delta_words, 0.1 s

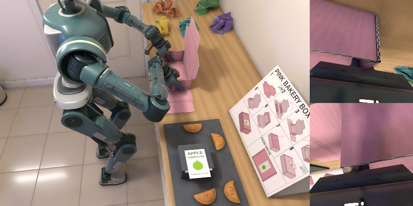R 110 890 906, 60 80 7, -10 -1 99, 2. L 71 892 1146, 53 85 5, -7 -2 100, 10. Base. Camera 917, -2 74 67, 100 3 0

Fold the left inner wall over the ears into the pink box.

R right 2 down 4 near 1 tipright 1 close 2 L down 15 away 3 tipaway 5 open 25
